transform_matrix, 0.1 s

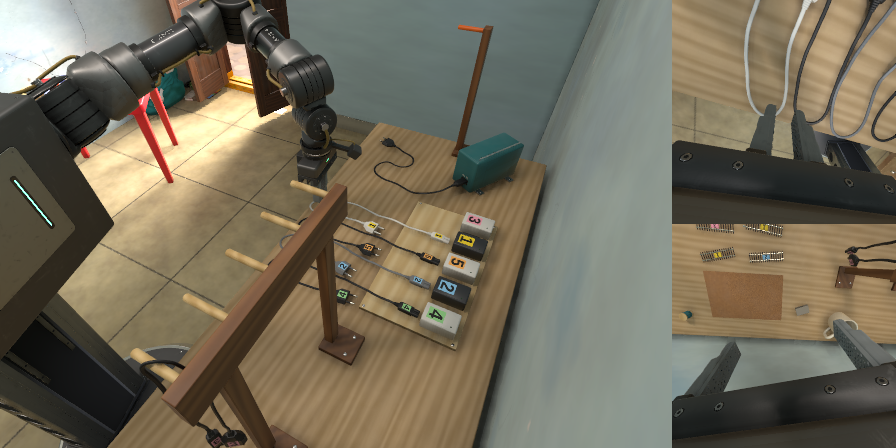R 514 -321 396, 0 0 -100, 0 100 0, 110. L 465 437 70, 0 0 -100, -19 -98 0, 20. Camera 667 -227 688, -17 67 -72, 98 21 -3
right matrix: -1.000 0.000 0.000 0.514 0.000 1.000 0.000 -0.321 0.000 0.000 -1.000 0.396; gripper: 0.110
left matrix: 0.982 -0.188 -0.003 0.465 -0.188 -0.982 -0.001 0.437 -0.003 0.001 -1.000 0.070; gripper: 0.020

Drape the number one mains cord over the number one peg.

left matrix: 0.998 -0.065 0.001 0.487 -0.065 -0.998 0.000 0.468 0.001 0.000 -1.000 0.049
